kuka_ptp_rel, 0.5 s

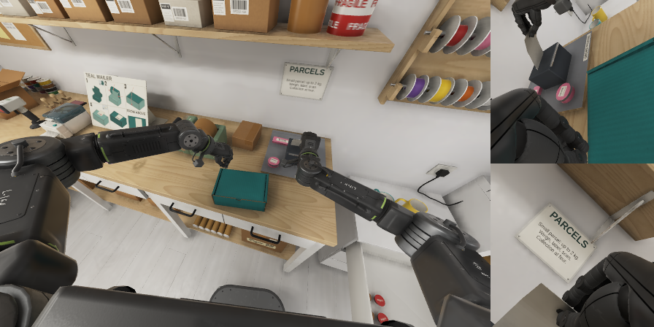R joints 49 38 -70 97 -31 -64 92, 661 -179 1042, 76 -13 -64, 63 -12 77, 0, tips 13 35 104, 19 43 105, 3 44 105, -10 42 101, -23 40 92. L joints 83 49 -97 101 87 -41 -13, 532 124 1004, 6 3 -100, -45 89 0, 0, tips 12 -33 104, 18 -40 105, 3 -40 105, -11 -42 102, -23 -44 92. Torso joints 815. Base. Head 6 49. Camera 133 8 1482, 65 6 -75, 10 -100 0

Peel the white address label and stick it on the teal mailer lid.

R: PTP_REL {A1 -12.68, A2 -9.91, A3 3.58, A4 10.34, A5 -14.33, A6 -8.73, A7 -9.37}
L: PTP_REL {A1 -0.02, A2 -0.07, A3 0.00, A4 -0.10, A5 0.04, A6 0.00, A7 -0.05}
